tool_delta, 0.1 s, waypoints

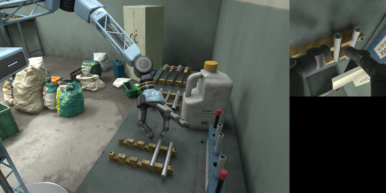R 44 475 554, 19 75 -63, 86 -44 -27, 25, tips 0 -25 175, 30 119 162, 0 23 178, -30 125 157. Camera 1364, 0 49 87, 100 0 0

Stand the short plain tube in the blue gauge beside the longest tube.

R510500530500500500499t500501500i500506494m500500500r500500500
